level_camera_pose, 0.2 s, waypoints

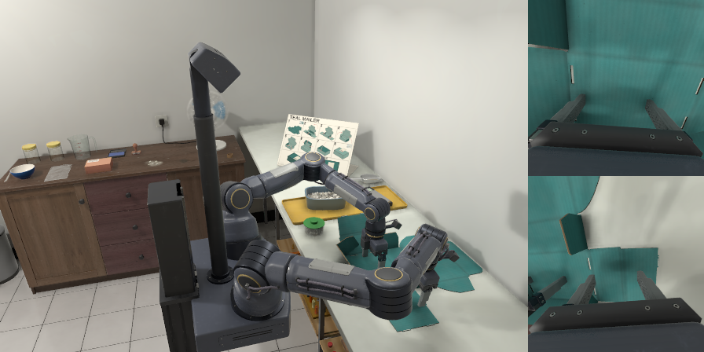R 429 872 972, -3 99 17, 20 17 -96, 76. L 353 920 1180, 1 100 0, 21 0 -98, 110. Base. Camera 935, -2 43 90, 100 4 0
R607718493497599517520517404076 L588730545501600500521500402110 B500500500

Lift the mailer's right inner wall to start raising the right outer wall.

R603722485498600509520509402096 L588733545500600500521500402110
